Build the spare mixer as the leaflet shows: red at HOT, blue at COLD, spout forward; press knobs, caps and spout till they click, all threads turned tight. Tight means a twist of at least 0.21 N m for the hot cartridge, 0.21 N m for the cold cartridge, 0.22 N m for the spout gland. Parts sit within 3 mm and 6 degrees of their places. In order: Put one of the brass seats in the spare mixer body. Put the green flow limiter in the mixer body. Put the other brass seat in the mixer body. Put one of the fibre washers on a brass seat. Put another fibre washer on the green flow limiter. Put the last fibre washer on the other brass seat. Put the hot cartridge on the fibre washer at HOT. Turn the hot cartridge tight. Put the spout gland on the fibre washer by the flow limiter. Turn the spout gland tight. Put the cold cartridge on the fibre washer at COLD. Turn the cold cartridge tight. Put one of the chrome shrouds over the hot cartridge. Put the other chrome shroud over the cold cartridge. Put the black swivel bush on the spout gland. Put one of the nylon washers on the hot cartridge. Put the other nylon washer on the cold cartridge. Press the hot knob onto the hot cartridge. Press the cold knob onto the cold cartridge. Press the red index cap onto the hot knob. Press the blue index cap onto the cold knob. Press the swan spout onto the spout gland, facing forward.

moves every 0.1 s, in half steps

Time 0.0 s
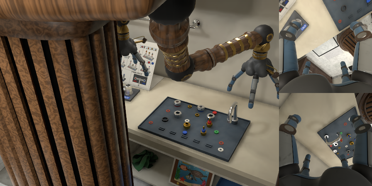C533 R621703554500600500408500539195t500390679i609500679m500609679r391500679e529638503 L472694604500600500592500461195t500610679i610500679m500390679r390500679e379630556

R500498497 L500498497t500499500i499500500m500501500r501500500
R497498497500504500500 L496496495t500494500i494500500m500506500r506500500
R493500495500510500500 L494492492t500489500i488500500m500512500r512500500
R489500493500518500500 L487486487500502500500t500489500i489500500m500511500r512500500
R487498493500524500500 L482480484500504500500t500491500i489500500m500511500r511500500
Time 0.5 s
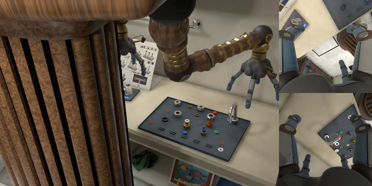C533 R619704553500600500412500548195t500390679i609500679m500609679r391500679e528638503 L470692602500600500592500460175t500597679i597500679m500403679r403500679e378630555

R484498493500530500500 L481476482500504500500t500494500i489500500m500511500r511500500
R481502492500534500500 L478474479500504500500t500495500i489500500m500511500r511500500
R481502492500536500500 L477474478t500494500i489500500m500511500r511500500
R482500491500536500500e482492509 L475472479500504500500t500493500i489500500m500511500r511500500e480492501
R482500491500536500500e482492512 L478472479t500492500i489500500m500511500r511500500
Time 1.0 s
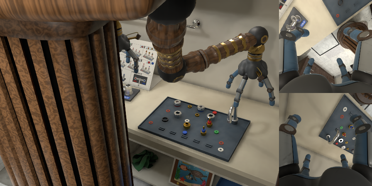C533 R615704551500600500433500574195t500390679i609500679m500609679r391500679e522639503 L464684597501600501590500457147t500587679i580500679m500420679r420500679e371630553

R481500492500536500500e482494509 L476472480498504501500t500492500i489500500m500511500r511500500e478484508
R481502492500536500500e484494508 L477474478498504501500t500491500i488500500m500512500r512500500e473470517
R482500494500534500500 L475472479498504501500t500491500i488500500m500512500r512500500e470466517
R482500491500534500500 L477472478498504501500t500491500i488500500m500512500r512500500e472468513
R481502490498536501500 L478472479500504500500t500491500i488500500m500512500r512500500e470462517
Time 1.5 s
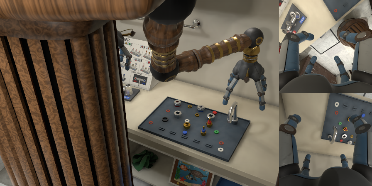C533 R610704550501600500462500593195t500390679i609500679m500609679r391500679e516638504 L458677592500600500588500453116t500573679i562500679m500438679r438500679e362623554

R482502491498536501500 L478472479500504500500t500489500i488500500m500512500r512500500e471464516
R482500491500536500500 L475472479498504501500t500488500i488500500m500512500r512500500e472466513
R482500491500536500500 L477472478t500488500i487500500m500513500r513500500e471458516
R482500491500536500500 L478472479497504500500t500487500i487500500m500513500r513500500e472460513
R481502492501536502500 L480472478t500487500i494500500m500506500r506500500e477476503
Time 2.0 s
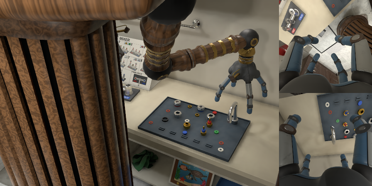C533 R604705548500600500497500600195t500390679i609500679m500609679r391500679e509637505 L451670587500600500587500450077t500553679i544500679m500457679r457500679e352613557

R482502491501536502500 L477472478500504500500t500487500i494500500m500505500r505500500e482488497
R482500491498534501500 L477472478500504500500t500498499i497500499m500503499r503500499e478476502
R484500490498534501500 L480472478500504500500t500493497i486500495m500514495r514500495e473456511
R482502491500536500500 L478472479498504501500t500496500i499500500m500501500r501500500e473456511
R482502491500536500500 L477474478498504501500t500497501m500498501e478472502
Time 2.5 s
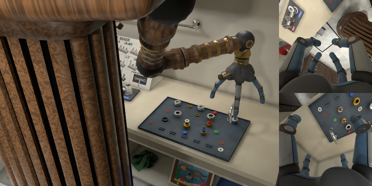C533 R599706546500600500531500595195t500390679i609500679m500609679r391500679e503635507 L444663581500600500585500447058t500542678i536500678m500464678r464500678e344605557

R482500491500536500500 L478474476t500498501e481484495
R482500491500536500500 L478472479500504500500t500495498i493500497m500507497r507500497
R482502491500536500500 L478472479t500498500i501500500m500499500r499500500e479474499
R482502491498536501500 L478472476498504501500e475452507
R482502491498534501500 L478472476498504501500e475450507
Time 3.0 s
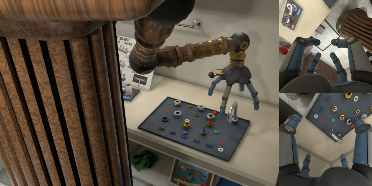C533 R594706545500600500562500578195t500390679i609500679m500609679r391500679e497632509 L438656576500600500583500444059t500540679i538500678m500462678r461500678e337597556

R484500493500534500500 L480472478500504500500m500498501e477468498
R484500490500536500500 L478472479500504500500
R482500491500536500500 L477472478498504501500
R482500491500536500500 L478472476498504501500
R482502491500536500500 L480472478500504500500
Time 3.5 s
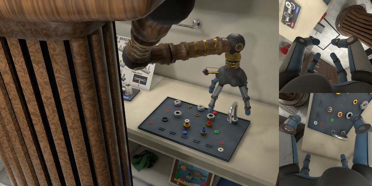C533 R589706543501600500585499552195t500390679i609500679m500609679r391500679e491628511 L432648571500600500580500441060t500540679i539500679m500460679r460500679e331591553

R482502491498536501500e483478514 L478472479500504500500e477468490
R482502491498536501500e484476515 L477472478498504501500e472442497
R485500491500532500500e486480511 L481476480e477446498
R489500493500524500500 L486480483500502500500e482470494
R492500493500518500500 L490484488500502500500
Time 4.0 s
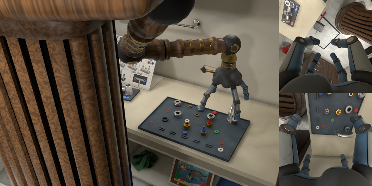C533 R585707541500600500597500525195t500390679i609500679m500609679r391500679e486623513 L426642566500600501579500438060t500540679i539500679m500460679r460500679e324581551

R495500497500512500500 L494490489
L498494494
R500500497
hold
hold
hold
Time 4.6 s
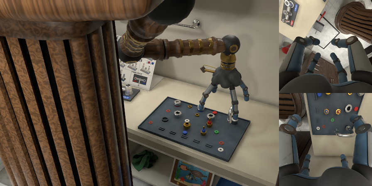C533 R584707541500600500598500522195t500390679i609500679m500609679r391500679e485622513 L425641566500600500578500438060t500540679i539500679m500460679r460500679e323580550

hold
hold
R501498494 L502498493
hold
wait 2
B501502500
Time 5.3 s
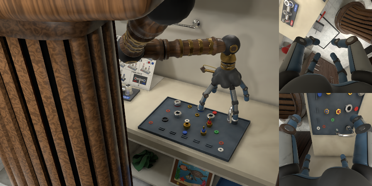C533 R584707541500600500598500522195t500390679i609500679m500609679r391500679e485623513 L425641565500600500578500438060t500540679i539500679m500460679r460500679e323580550

B502508500
L500498497 B505516500
B508524499
B510532499
B512539499
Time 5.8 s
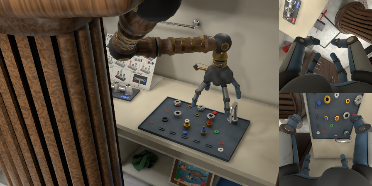C533 R575707549500600500598500522195t500390679i609500679m500609679r391500679e477622520 L417641573500600500578501438060t500540679i539500679m500460679r460500679e315580557

B514544499
B516548499
B517551499
B517553499
B517554499
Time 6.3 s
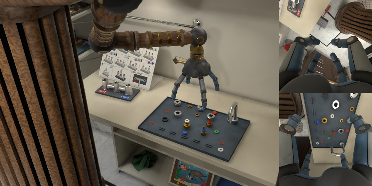C533 R553707568500600500598500521195t500390679i609500679m500609679r391500679e456623538 L395641593500600500578500438060t500540679i539500679m500460679r460500679e295580576

B517554499
R502498496 B516552499
B515548499
B514543500
B512537500
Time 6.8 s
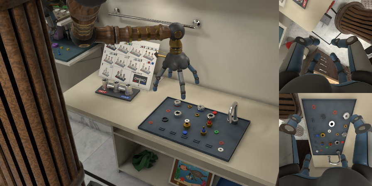C533 R533707585500600500598500521195t500390679i609500679m500609679r391500679e435623557 L374641611500600500578500437060t500540679i539500679m500460679r460500679e274580596

B510531499
B507523499
B505515500
B502507500
hold
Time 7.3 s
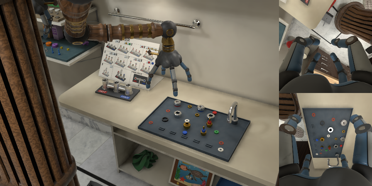C533 R526707591500600500598500521195t500390679i609500679m500609679r391500679e426623565 L367641617500600500578500437060t500540679i539500679m500460679r460500679e265580604

hold
hold
hold
hold
R499498498 L499500498
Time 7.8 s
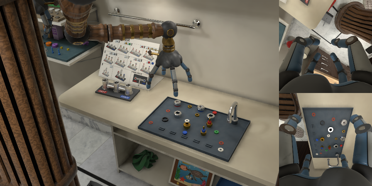C533 R526707591500600500598500521195t500390679i609500679m500609679r391500679e426623565 L367641617500600500578500437060t500540679i539500679m500460679r460500679e265580603

L502500496
Re503504503 L503504495e503508503
L503508495e501512502
Re499510506 L502512496e501516502
Re499512506 L500516497e501518502
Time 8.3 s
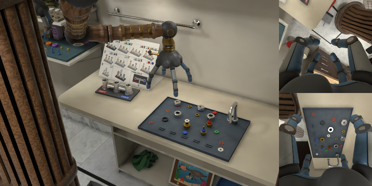C533 R526707591500600500598500521195t500390679i609500679m500609679r391500679e426624565 L367644617500600500578500437060t500540679i539500679m500460679r460500679e265582603

Re499514506 L500520497e501522502
Re501514507 L500522497e501524502
Re499518508 L502526496e501528502
Re499520508 L502528496e501532502
Re500522510 L502532496e501536502
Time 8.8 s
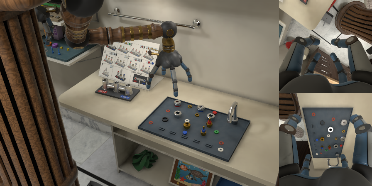C533 R526707591500600500598500521195t500390679i609500679m500609679r391500679e425629567 L367652617500600500578500437060t500540679i539500679m500460679r460500679e265590603

R500496497e499522511 L502534496e501538502
Re499524511 L500536497e501540502
R502498499e502526512 L500538497e501540502
Re502526512 L500540497e501542502
Re502526512 L503540497e501542502
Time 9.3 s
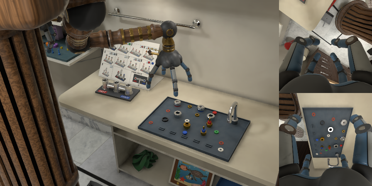C533 R526707591500600500598500521195t500390679i609500679m500609679r391500679e424636569 L367663617500600500578500437060t500540679i539500679m500460679r460500679e265600603

Re502526512 L503542497e501544502
Re502526512 L502544496e501544502
Re502526512 L500544497e500544500
Re502524512 L500542497e500544500
Re502524512 L502542496e502546499
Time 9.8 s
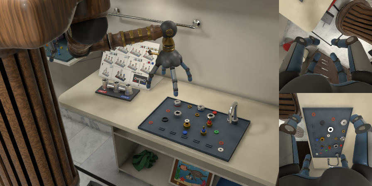C533 R526706591500600500598499521195t500390679i609500679m500609679r391500679e424643572 L367675617500600500578500437060t500540679i539500679m500460679r460500679e265612603

Re503524510 L502542496e503544500
Re503524510 L500540497e501540502
Re503524510 L500538497e501540502
Re503522510 L502536496e501540502
Re503520510 L502536496e501540502
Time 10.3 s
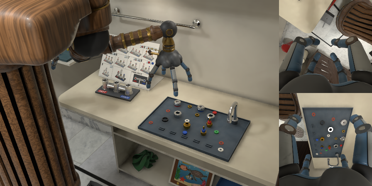C533 R526706591500600500598500521195t500390679i609500679m500609679r391500679e424650575 L367686617500600500578500437060t500540679i539500679m500460679r460500679e265624603

Re503520510 L502534496e501538502
R500502497e503522510 L500532497e501536502
Re504522512 L500528497e501534504
Re504520512 L500526497e501532504
Re505516509 L502522499e503526503
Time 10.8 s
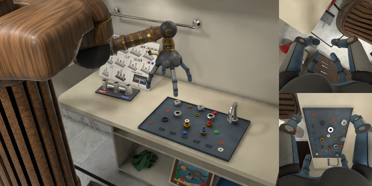C533 R526707591500600500598500521195t500390679i609500679m500609679r391500679e425655578 L367695617500600500578500437060t500540679i539500679m500460679r460500679e265633603

Re504510505 L503518497e501522502
Re503508503 L502516496e503518500
R502502496e503508503 L502514496e500514500
Re503506503 L500510497e500510500
Le501506502
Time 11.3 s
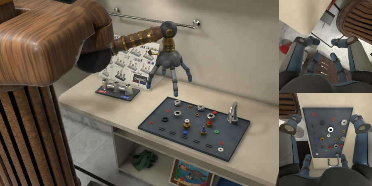C533 R526707591500600500598500521195t500390679i609500679m500609679r391500679e425658579 L367699617500600500578500437060t500540679i539500679m500460679r460500679e265637603

hold
hold
hold
R512502496500506500500t500501500i499500500m500499500r501500500e506488508
R525502493500514500500t500507500i494500500m500494500r506500500e517474517
R540502488502520499500t500512500i488500500m500488500r512500500e527462524
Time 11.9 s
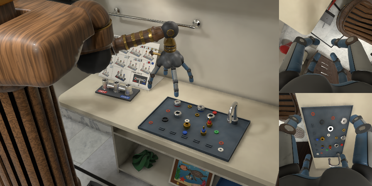C533 R528707590500600500599500516194t500393679i607500679m500607679r393500679e427655581 L367699617500600500578500437060t500540679i539500679m500460679r460500679e265638603

R551504484502526499500t500511500i489500500m500489500r511500500e539468523
R559506483502532499500t500508500i489500500m500489500r511500500
R563506482502534499500t500505500i489500500m500489500r511500500
R566506483502536499500t500505500i489500500m500489500r511500500
R566506483502536499500t500506500i489500500m500489500r511500500
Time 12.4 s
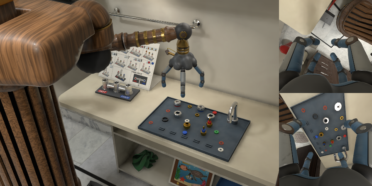C533 R545709587501600501599499486161t500407679i588500679m500588679r412500679e441650586 L367699617500600500578500437060t500540679i539500679m500460679r460500679e265638603

R567506481502536499500t500507500i489500500m500489500r511500500
R567506481504536499500t500508500i489500500m500489500r511500500e563484511
R567506481504534499500t500508500i489500500m500489500r511500500e562482509
R566506483502534499500t500509500i489500500m500489500r511500500e559490503
R566506483502536499500t500509500i488500500m500488500r512500500e560490501
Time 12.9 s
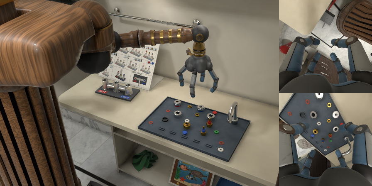C533 R563711583501600502588500453132t500420679i571500679m500571679r429500679e459646588 L367699617500600500578500437060t500540679i539500679m500460679r460500679e265638603

R565506481502536499500t500509500i488500500m500488500r512500500e561488499
R567506481503534497500t500509500i488500500m500488500r512500500
R567506481503534497500t500511500i487500500m500487500r513500500
R566506483503536500500t500512500i487500500m500487500r513500500
R566504483503536500500t500512500i487500500m500487500r513500500
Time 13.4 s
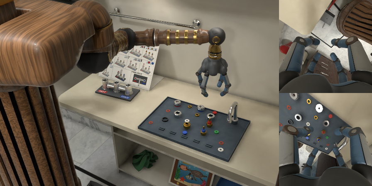C533 R581713579501600503567501426096t500437679i552500679m500552679r448500679e477643587 L367699617500600500578500437060t500540679i539500679m500460679r460500679e265638603

R566506483503536497500t500513500i487500500m500487500r513500500
R566508483503536497500t500513499i494500499m500494499r506500499
R566508483504534499500t500513499i495500499m500495499r505500499
R566506483503534500500t500502499m500497499r503500499
R560508482503532500500t500505498i488500496m500488496r512500496
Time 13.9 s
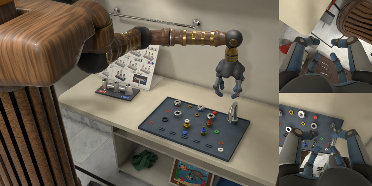C533 R599715574502600504538503408066t500455678i541500679m500541679r459500679e495641582 L367699617500600500578500437060t500540679i539500679m500460679r460500679e265638603

R553508486503528497500t500502500i499500500m500499500r501500500
R540508488503522497500
R526508491502516499500t500502501r495500502
R513510494502510499500t500503501
R503508497502506499500t500503499i494500498m500495498r505500498
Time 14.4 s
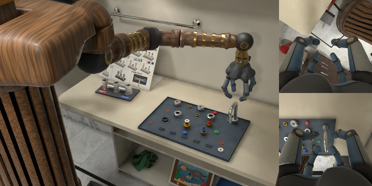C533 R609718572503600505520504402061t500458679i539500678m500539678r461500679e504640578 L368699617500600500578500437060t500540679i539500679m500460679r460500679e265638603

R500504497t500511495i483500493m500483493r517500493
R500500497500502500500t500501501i502500501m500502501r499500501
R500500497t500498502i507500503m500507503r493500503
hold
hold
